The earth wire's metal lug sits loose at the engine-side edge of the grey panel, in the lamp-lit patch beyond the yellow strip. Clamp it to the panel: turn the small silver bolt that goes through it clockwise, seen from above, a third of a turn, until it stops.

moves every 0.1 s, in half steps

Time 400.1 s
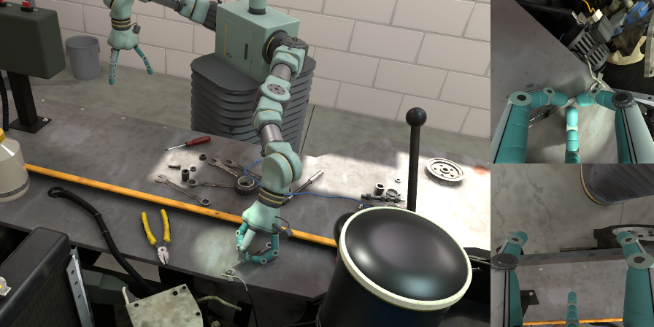C537 R409671591500600500566500425142t500418647i571541647m429541647e398619661 L517706423474586457455450426014t500515632i513492633m487492632e529650520

Lt500496500i496502500m504502500
Lt500496500i495502500m504502500
Lt500496500i499499500m500499500
Lt500496500m500499499
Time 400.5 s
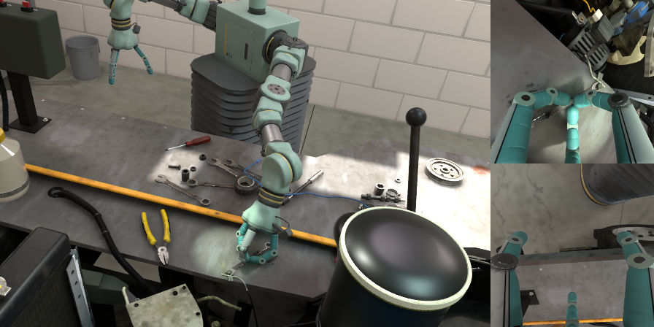C537 R409671591500600500566500425142t500418647i571541647m429541647e398619661 L517706424474586457455450426008t500510632i512495634m488494633e529650520

Lt500496500i500499499m500499499
Lt500499500i498501499m502500499
Lt500499498i495503497m505502497
L501496508498500502500t500496496i490505493m509505494
